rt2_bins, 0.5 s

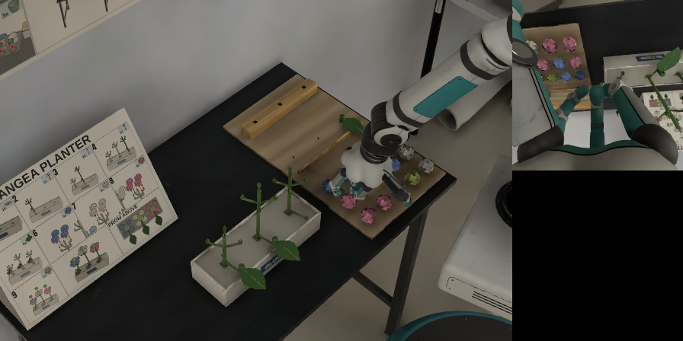R 413 51 183, 24 -6 -97, 94 27 22, 92, tips 0 -118 127, -6 3 132, 14 20 147, 11 -16 110, -23 -7 147. Base. Camera 37 1121 1545, 32 -56 -76, -87 -49 0

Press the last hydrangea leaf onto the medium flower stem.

0 171 43 133 127 129 135 108 128 128 128 128 128 128 128 128 128 128 128 128 128 128 128 128 128 128
